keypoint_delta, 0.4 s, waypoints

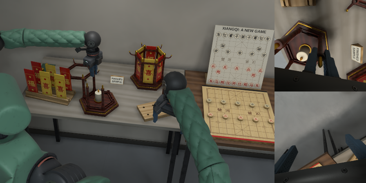R 168 957 982, 0 100 -1, -86 0 51, 110. L -188 1099 1509, 0 100 0, 51 0 86, 15. Base. Camera 1256, 3 63 78, 100 -4 0

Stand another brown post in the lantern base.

R500500500 L499498500510500517491499484 B500500500
